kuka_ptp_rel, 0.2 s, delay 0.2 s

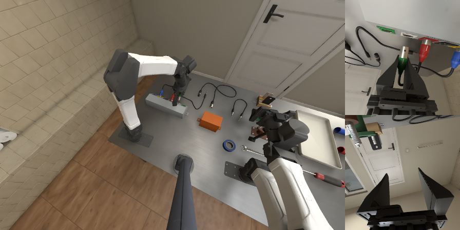R joints -3 -58 169 -15 83 -3, 344 -297 145, 99 7 -10, -8 100 -4, 75. L joints 29 8 107 42 98 21, 380 134 73, 40 -6 -92, 11 99 -2, 18. Camera -96 22 630, 49 17 -85, 33 -94 0

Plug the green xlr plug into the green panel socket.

L: PTP_REL {A1 0.00, A2 0.04, A3 -0.04, A4 0.00, A5 0.00, A6 -0.05}
L: GRIP(8.2)
